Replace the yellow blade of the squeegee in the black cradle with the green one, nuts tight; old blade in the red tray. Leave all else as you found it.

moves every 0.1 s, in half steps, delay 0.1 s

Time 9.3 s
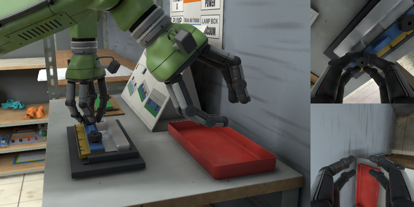C514 R528532372568573498430565471030t518477647i518523647m482523647r482477647e410505375 L461555440500600500453500412001t519508647i518491647m482490648r482509648e387500460

L498500502500476500500t500488494i500518491m500518491r500482491
L498500502500462500500t500481490i500526485m500527485r500474485
L498498502500434500500i500526485m500527485r500474485
L498498502500408498500t499483491m500525486r500476487
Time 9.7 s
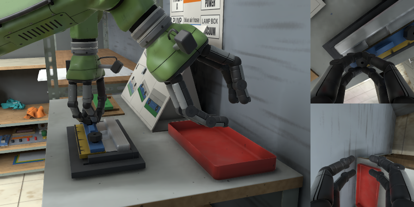C514 R528532372568573498430565471030t518477647i518523647m482523647r482477647e410505375 L461556440500600500475500403000t520504646i518495646m482495646r482505646e387501460

L498496500500398498500i500524487
L498496500500396500500
L498496500500398500500
L498496502500396500500
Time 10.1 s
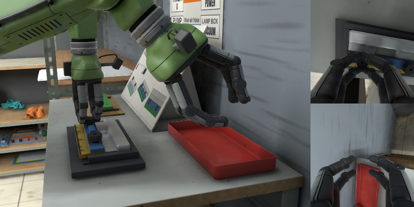C514 R528532372568573498430565471030t518477647i518523647m482523647r482477647e410505375 L461556440500600500550500413000t520504646i518495646m482496646r482504646e387504460

L498496502500396500500
L498498502500396500500
L498498500500396500500
L498498502500396500500
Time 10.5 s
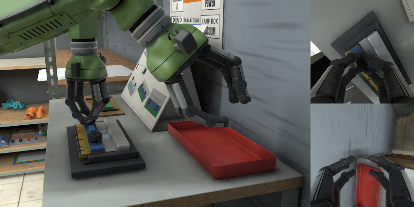C514 R528532372568573498430565471030t518477647i518523647m482523647r482477647e410505375 L461556440500600500597500475000t520504646i518495646m482496646r482504646e388508460

L498498502500396500500
L498498502500396500500
L498498502500396500500
L498496502500396500500
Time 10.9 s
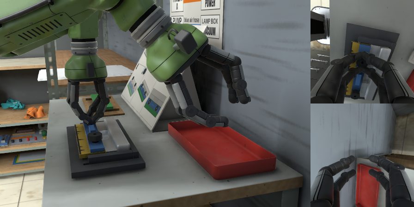C514 R528532372568573498430565471030t518477647i518523647m482523647r482477647e410505375 L461556440500600500586500552000t520504646i518495646m482496646r482504646e388511460

L498498502500396500500
L498498500500396500500
L498498500498396500500
L498496500498398500500
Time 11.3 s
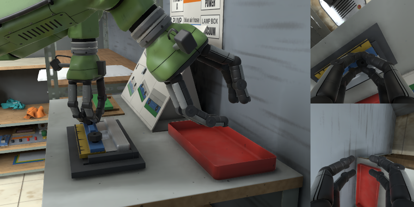C514 R528532372568573498430565471030t518477647i518523647m482523647r482477647e410505375 L461556440500600500523500597000t520504646i518495646m482496646r482504646e389514459

L498496502500398500500
L498498502500396500500e504504499
L498498502500396500500
L496498501500396500500
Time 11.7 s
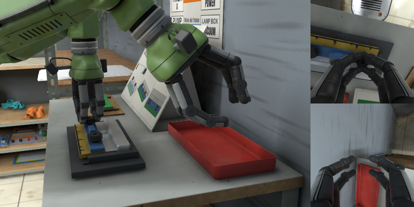C514 R528532372568573498430565471030t518477647i518523647m482523647r482477647e410505375 L461556440500600500447500585000t520504646i518495646m482496646r482504646e390517459

L496498501500396500500
L498498500500396500500
L498496500500396500500
L498496502500398500500
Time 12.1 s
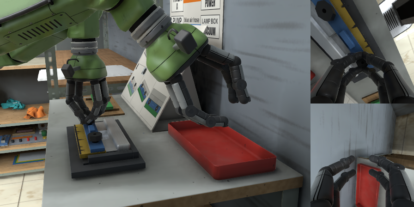C514 R528532372568573498430565471030t518477647i518523647m482523647r482477647e410505375 L461556440500600500402500521000t520504646i518495646m482496646r482504646e391519459

L498498502498398500500
L498498502500404500500
L498498500500440500500
Le491482503
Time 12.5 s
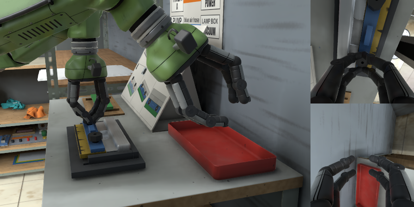C514 R528532372568573498430565471030t518477647i518523647m482523647r482477647e410505375 L461556440500600500413500451000t520504646i518495646m482496646r482504646e392521459

L498498502500496498500
hold
hold
L498498502500502500500m500523487r500477487
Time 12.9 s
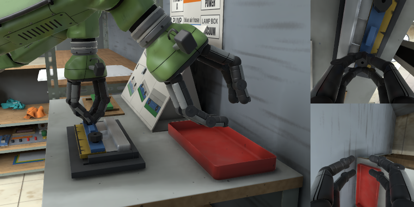C514 R528532372568573498430565471030t518477647i518523647m482523647r482477647e410505375 L461556440500600500415500448000t520504646i518495646m482496646r482505646e391521459

L498498502500504500500t499491495i500516491m500515491r500485491
L498498502500514500500t499503498i500501497m500500497r500500497
L498498502500528500500t499512500i500490500m500489500r500510500
L496498501500560500500t499512501i500489501m500488501r500511501
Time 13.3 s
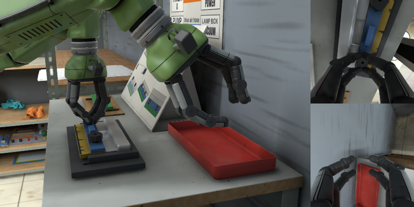C514 R528532372568573498430565471030t518477647i518523647m482523647r482477647e410505375 L461556440500600500411500455000t520506645i518494646m482494645r482507645e391521459

L496496501500592500500t499511502i500488501m500488502r500511501
L496498499500606500500t499507501i500493501m500494501
L498498500500608500500t499501500i500498500m500499500r500501500
L498498502500608500500t500498500i500501500
